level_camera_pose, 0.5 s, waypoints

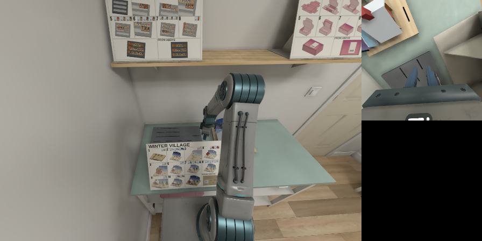R 171 659 540, 0 100 1, -35 1 -94, 22. Base. Head -3 43. Camera 810, 0 68 73, 100 0 0
R543665385500600501465501406022 B500500500 E500500

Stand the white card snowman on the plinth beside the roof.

R516676379499600500502500400022
